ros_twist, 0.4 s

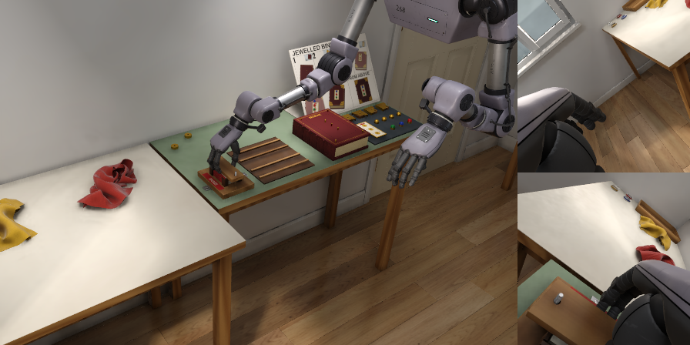R 587 -257 64, 0 0 -100, 100 -1 0, 42, tips 15 16 124, 23 73 125, 5 73 125, -12 42 56, -28 40 51. L 370 290 272, 0 0 -100, -100 0 0, 96, tips 15 12 123, 26 -105 124, 5 -106 125, -16 -106 122, -40 -102 103. Base. Camera 1403 1007 1039, -50 -67 -55, -81 58 4

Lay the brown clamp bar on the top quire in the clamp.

right_twist: {linear: {x: 0.000, y: 0.000, z: 0.000}, angular: {x: 0.00, y: 0.00, z: 0.00}}
right_gripper: {position: 0.045}
right_thumb: {thumb_x: -0.005, thumb_y: -0.061, thumb_z: 0.012}
right_index: {index_x: 0.002, index_y: 0.032, index_z: 0.006}
right_middle: {middle_x: 0.000, middle_y: 0.029, middle_z: 0.007}
right_ring: {ring_x: 0.000, ring_y: 0.000, ring_z: 0.000}
right_little: {little_x: 0.000, little_y: 0.000, little_z: 0.000}
left_twist: {linear: {x: 0.000, y: 0.000, z: 0.000}, angular: {x: 0.00, y: 0.00, z: 0.00}}
left_gripper: {position: 0.096}
left_thumb: {thumb_x: 0.000, thumb_y: 0.000, thumb_z: 0.000}
left_index: {index_x: 0.000, index_y: 0.000, index_z: 0.000}
left_middle: {middle_x: 0.000, middle_y: 0.000, middle_z: 0.000}
left_ring: {ring_x: 0.000, ring_y: 0.000, ring_z: 0.000}
left_little: {little_x: 0.000, little_y: 0.000, little_z: 0.000}
cmd_vel: {linear: {x: 0.000, y: 0.000}, angular: {z: 0.000}}
